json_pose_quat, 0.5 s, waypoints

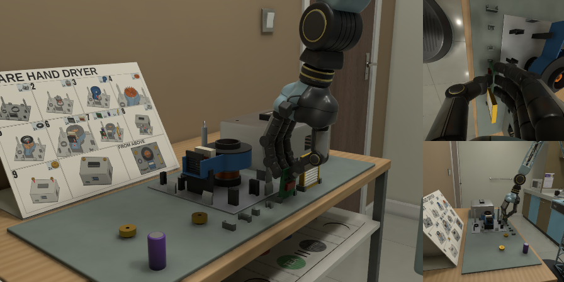R 550 -55 78, 26 4 -97, 96 13 26, 0, tips 0 -12 174, 30 8 177, 0 8 178, -30 8 177. Camera 14 625 339, 73 -64 -24, -66 -75 -1
{"arm": {"position": [0.550, -0.055, 0.078], "rotation": [0.085, 0.651, 0.747, 0.099], "gripper": 0.000, "thumb": [0.000, -0.012, 0.174], "index": [0.030, 0.008, 0.177], "middle": [0.000, 0.008, 0.178], "ring": [-0.030, 0.008, 0.177]}}

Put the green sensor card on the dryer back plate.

{"arm": {"position": [0.559, -0.046, 0.129], "rotation": [0.088, 0.695, 0.708, 0.091], "thumb": [0.000, 0.022, 0.153], "index": [0.030, -0.010, 0.168], "middle": [0.000, -0.012, 0.167], "ring": [-0.030, -0.009, 0.169]}}
